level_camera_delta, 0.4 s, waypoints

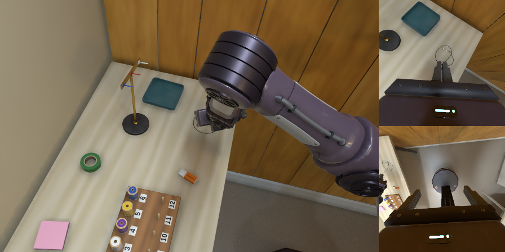R 600 424 541, 0 100 0, 97 0 -22, 110. L 118 795 639, -10 81 58, 97 -5 24, 3. Camera 917, 6 80 60, 100 -7 0

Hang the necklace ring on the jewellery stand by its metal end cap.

R500500500500500500500 L464457502535462493497
